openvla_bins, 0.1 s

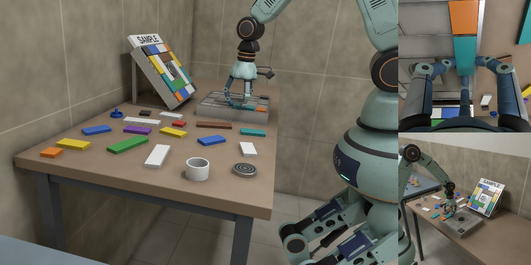R 141 -105 1054, -11 92 37, -73 18 -66, 39, tips 0 -27 147, 27 15 147, -21 13 146. Base. Camera 328, 6 -93 -36

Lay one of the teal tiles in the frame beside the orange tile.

128 128 128 128 128 128 81 128 127 128 128 128 128 128 128 128 128 128 128
